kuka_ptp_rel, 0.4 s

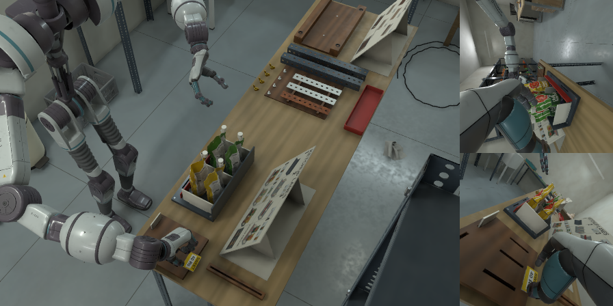R joints 54 46 -45 71 96 -68 -85, 757 -342 47, 25 3 -97, 6 100 5, 25, tips 21 27 153, 22 89 155, 9 55 93. L joints 9 69 -15 134 67 -32 -70, 536 234 204, 82 -6 -58, 8 100 0, 89, tips 21 -3 153, 30 -113 154, 6 -113 154. Torso joints 562. Base. Camera 1216 -812 1499, -30 51 -81, 87 50 -1

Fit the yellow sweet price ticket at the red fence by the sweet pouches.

R: PTP_REL {A1 8.10, A2 -7.76, A3 -3.25, A4 -16.21, A5 0.06, A6 -11.62, A7 -4.70}
R: GRIP(49.3)
R: SET_thumb({thumb_x -0.2, thumb_y -11.8, thumb_z 0.1})
R: SET_index({index_x -0.8, index_y 12.5, index_z 0.4})
L: PTP_REL {A1 0.01, A2 0.02, A3 -0.02, A4 -0.07, A5 0.11, A6 0.05, A7 -0.09}
L: GRIP(89.4)
